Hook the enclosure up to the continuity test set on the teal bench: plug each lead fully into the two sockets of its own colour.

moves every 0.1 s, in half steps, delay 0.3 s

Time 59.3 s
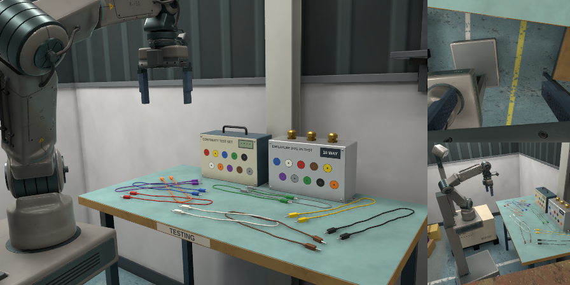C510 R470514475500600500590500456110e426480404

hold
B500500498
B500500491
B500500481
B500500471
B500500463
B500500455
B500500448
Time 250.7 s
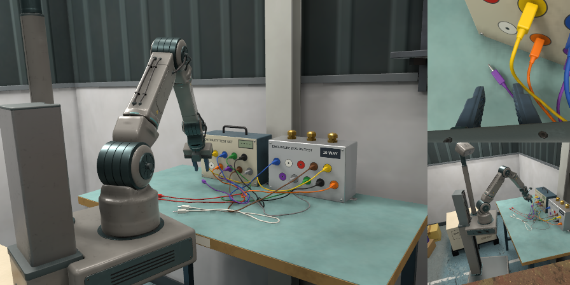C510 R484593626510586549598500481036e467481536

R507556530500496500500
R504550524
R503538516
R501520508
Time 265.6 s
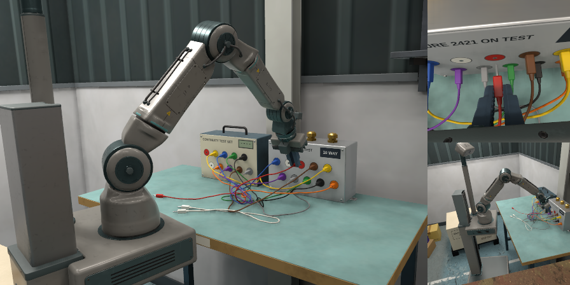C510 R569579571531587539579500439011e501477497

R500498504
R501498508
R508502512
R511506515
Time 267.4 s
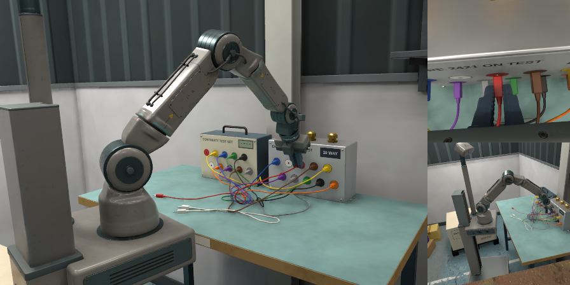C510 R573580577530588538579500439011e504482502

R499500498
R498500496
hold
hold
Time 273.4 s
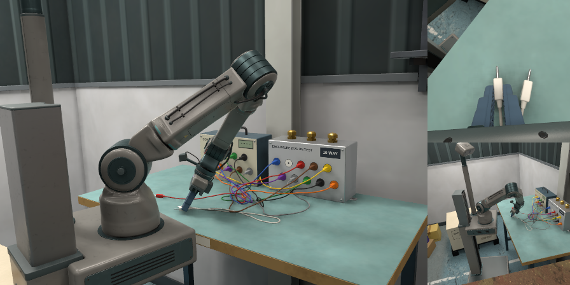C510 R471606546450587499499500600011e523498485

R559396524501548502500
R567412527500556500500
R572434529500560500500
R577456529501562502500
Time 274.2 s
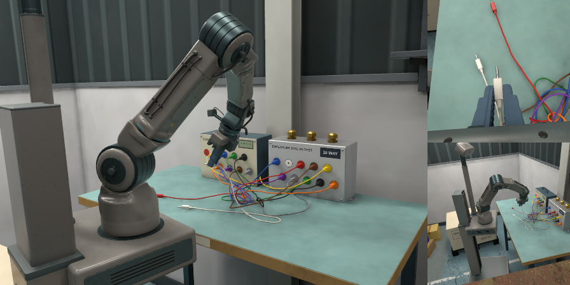C510 R497572556460587530560500580011e507479462

R581500523500562500500
R579500523500560500500
R579500523500560500500
R581500524499560498500
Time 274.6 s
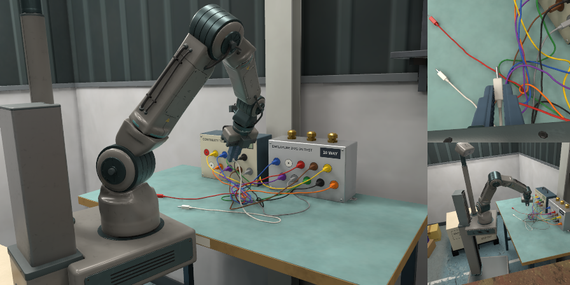C510 R514570562478587545590500544011e502474464

R581502523497560499500
R581502524497560499500
R581502524500560500500
R578502526500556500500
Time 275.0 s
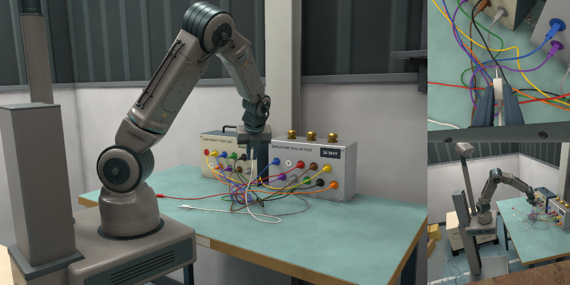C510 R531570568500587550600500500011e497471473

R572506527499550498500
R563522528497542499500
R554540528497534499500
R535548519499520498500
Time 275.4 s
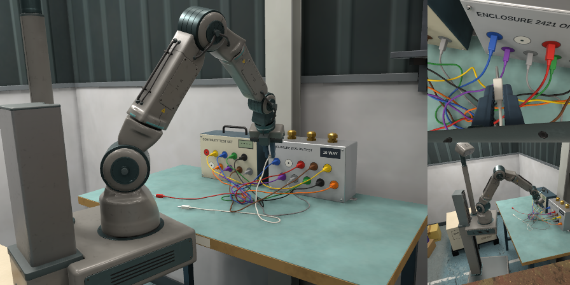C510 R549570574521587546590501457011e493469488

R513546509
R503528501500502500500
hold
hold
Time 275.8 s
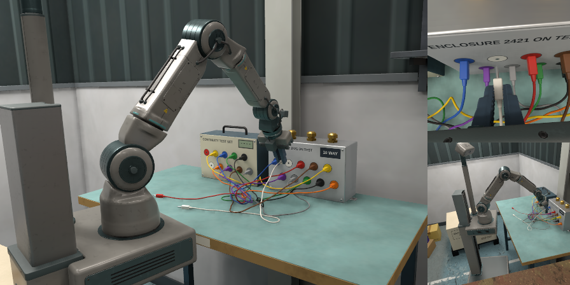C510 R559578579531587540579500439011e494474502

hold
R501498502
R505496506
R509500511
R511504515
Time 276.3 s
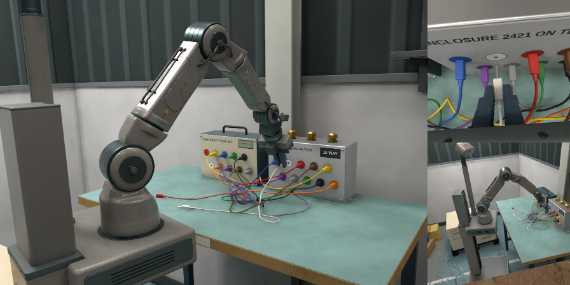C510 R559580579531587540579500439011e495476504

R511504515
R509500511
R504500505
hold
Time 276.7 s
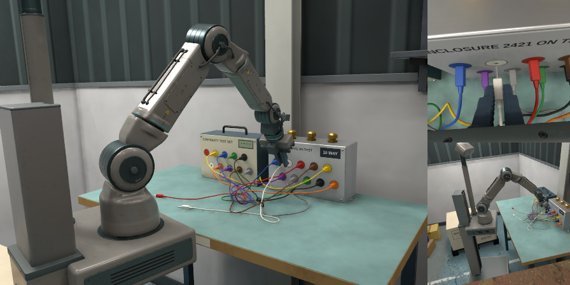C510 R560580581530587540579500439011e496477506

hold
R508500512
R515500519
R520502524
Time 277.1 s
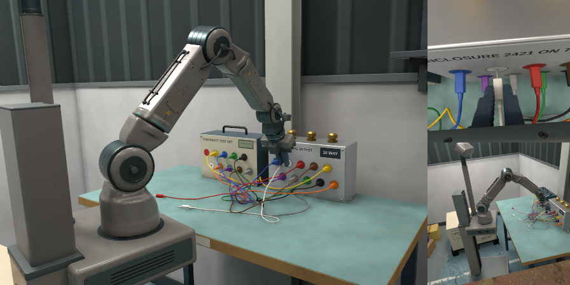C510 R561580583530587539579500439011e497478506

R519502522
R519502522
hold
hold
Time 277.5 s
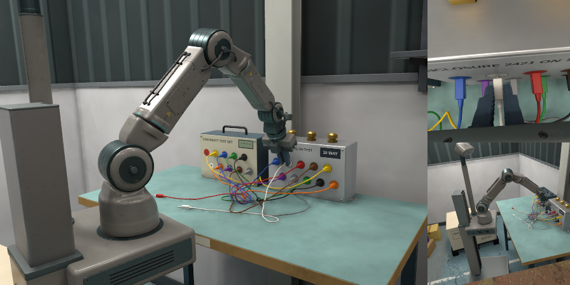C510 R563580584529588538579500439011e498480508

R505500506
R499500498
R498500496
hold
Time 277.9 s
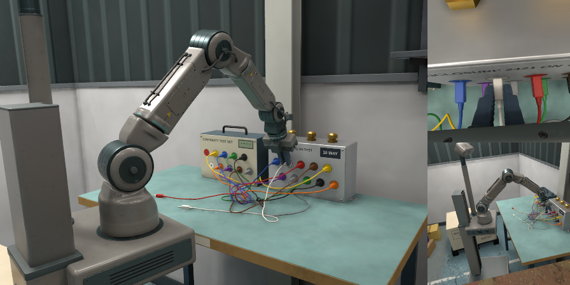C510 R563580585529587538579500439011e499480509

hold
R500498500500498500510
R500498500500498500509
R500500500500500500500
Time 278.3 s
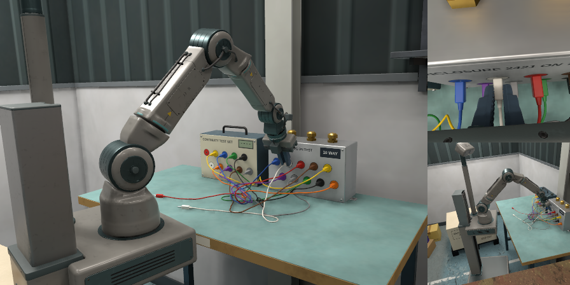C510 R563580585531587540579500439011e498479508

hold
hold
hold
hold
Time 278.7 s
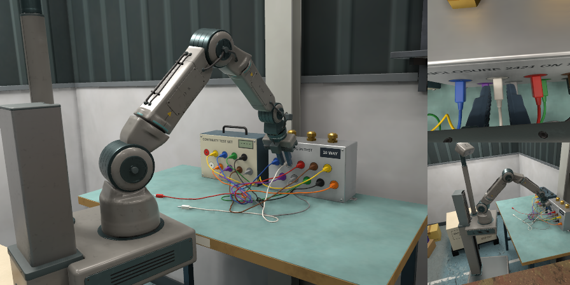C510 R563580585530587540580500439020e498479508

hold
R491478491
R480456480500498500504
R462450474500486500500
R446462472500474500500
R437478474500462500500
R427490476500454500500
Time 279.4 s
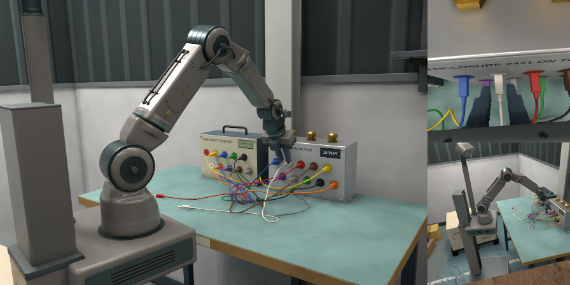C510 R561576583530587540580500440022e496476505

R421498477501450502500
R411500474501444502500
R408498472500442500500
R407498470500442500500
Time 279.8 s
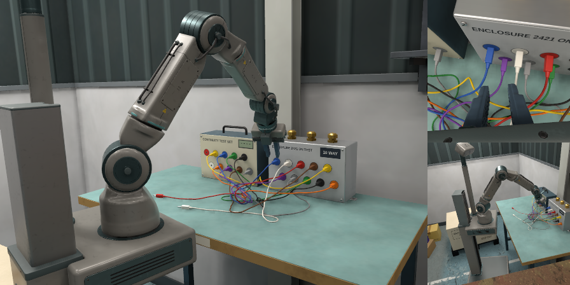C510 R548570577519587546593499463024e494471491

R406498472501442502500
R405500471501442502500e518514443
R406500468501442502500
R408502467501442502500
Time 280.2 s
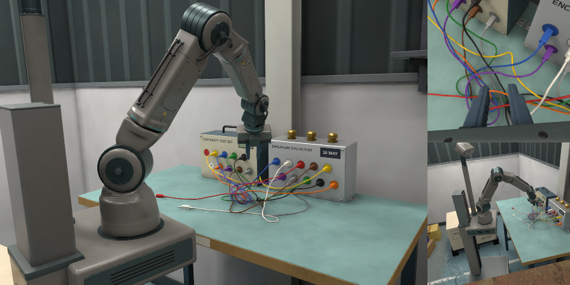C510 R528570570499587549600499504024e496470477

R409508469500442500500
R409514469500442500500
R408528467500442500500
R413546467501444502500
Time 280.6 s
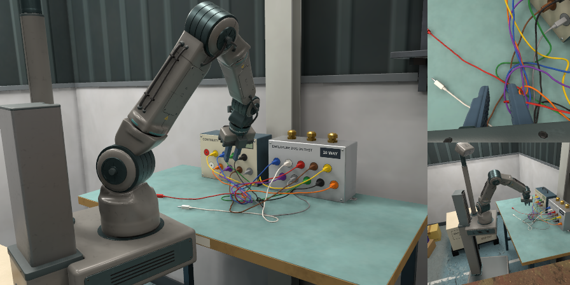C510 R508571563477587544589500546024e500473466

R424568473501452502500
R438584480498464501500
R455574492498478501500
R471552500500490500500
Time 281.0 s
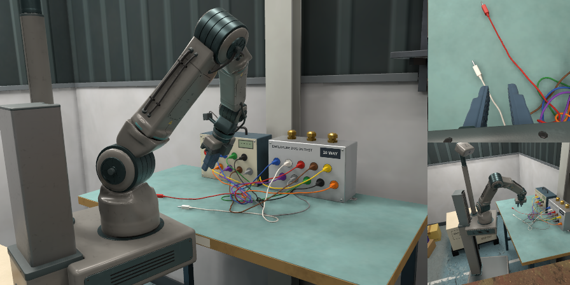C510 R488577555461587531561500579024e506478464

R487526501
hold
R500500500500500500500
hold
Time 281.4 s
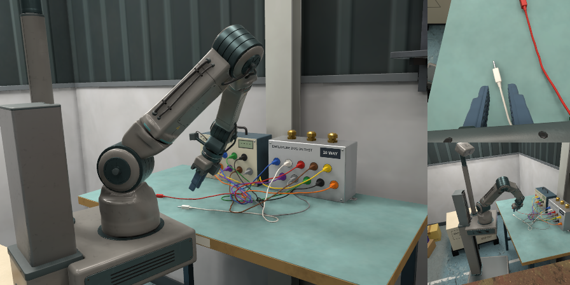C510 R478592553455586522545500590024e514485473

R500502500500498500500
R493520503500492500500
R486540508500486500500
R481554511500482500500
R476558511499482498500
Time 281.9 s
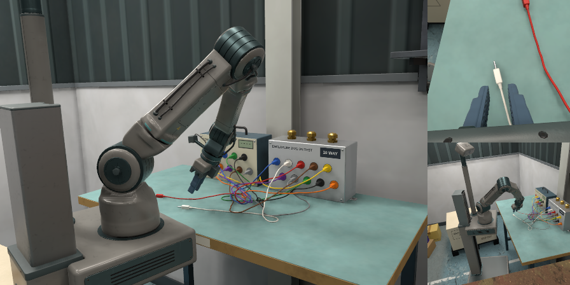C510 R478593553455587522544500590024e514486473

R477552508
R483540506
R492520501500500500500
R498506501
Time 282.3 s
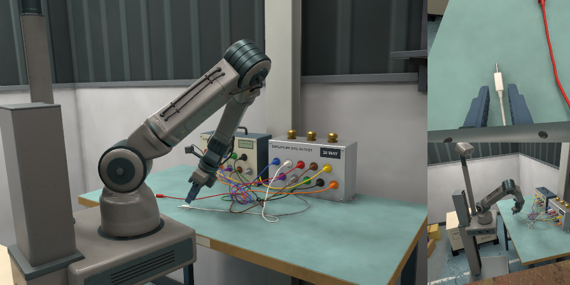C510 R474604554453587516532500595024e520493484

hold
R500504500500500500476
hold
hold
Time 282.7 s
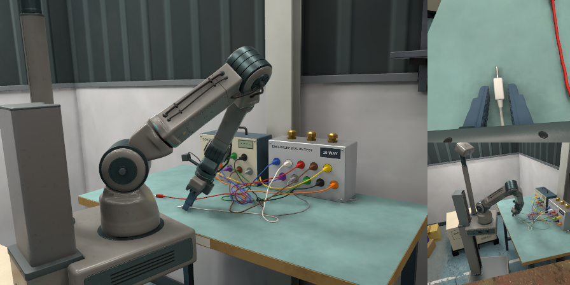C510 R472609555453587515531500595024e521496489

hold
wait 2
R510476498
R521446497500502500500
R522416505500510500500
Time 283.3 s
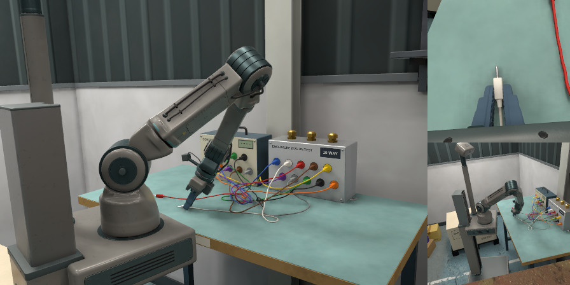C510 R472609555452587516531500595011e521496488

R519398522500520500500
R513390547500532500500
R508392567501544502500
R506412581501554502500
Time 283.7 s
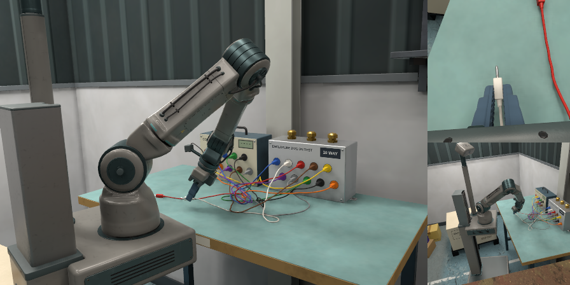C510 R475599555453587517534500594011e518490481

R506434590501560502500
R505456592501562502500
R504476591500562500500
R505490588500562500500
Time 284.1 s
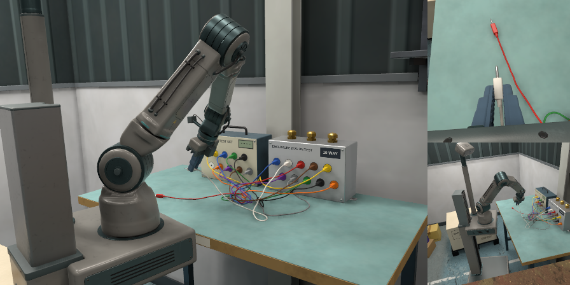C510 R477577569461587531562500579011e504476478

R507496587499562498500
R506500581499560498500e430484578
R506502576500556500500e439494574
R508504575500554500500e437502575
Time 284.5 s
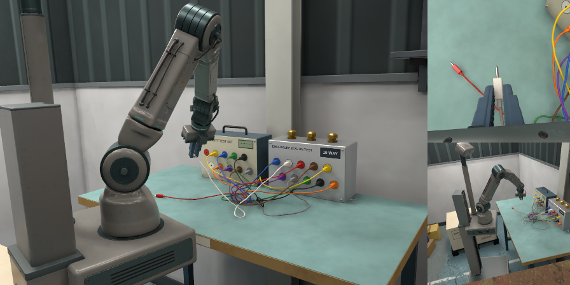C510 R477570589479587545591500542011e489468491

R508506575499554498500e436510577
R510510579499556498500e441518582
R515514586499560498500e438530592
R522526591499560498500e435546602
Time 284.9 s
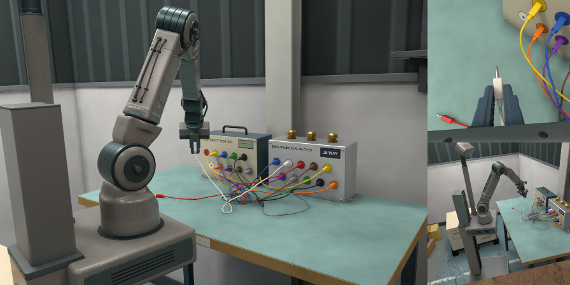C510 R479570606499587550600501500011e474466508

R527546593499554498500e442564610
R529566579499542498500e461574601
R524584548499526498500e479568580
R514586522e490556555
